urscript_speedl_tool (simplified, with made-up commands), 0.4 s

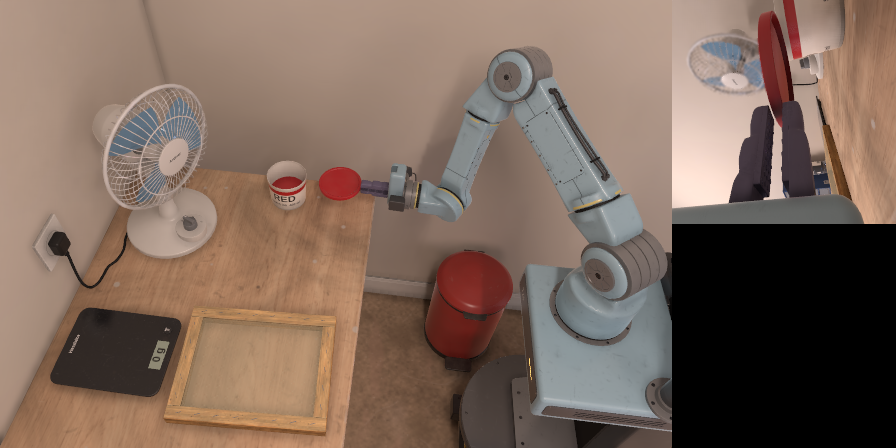R 74 986 897, -98 0 19, 0 100 1, 8. Base. Camera 1945, 0 78 63, 100 0 0

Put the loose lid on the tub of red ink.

speedl(in_tool([-0.001, -0.046, 0.186, 0.00, 0.00, 0.00]), a=5)
rq_move(254)
set_base([0.000, 0.000, 0.000])
